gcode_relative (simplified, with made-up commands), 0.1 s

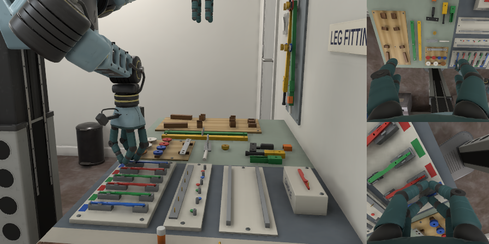R 267 -137 31, 0 0 -100, -86 51 0, 0, tips 19 -5 131, 19 8 130, -19 8 131, -19 -7 131. L 434 126 386, 0 0 -100, 0 -100 0, 112, tips 19 66 131, 19 -66 131, -19 -66 131, -19 66 131. Base. Camera 515 -957 316, -13 97 -23, 99 13 -1

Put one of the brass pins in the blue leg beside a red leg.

T1 G91 G1 X-0.9 Y0.2 Z0.1
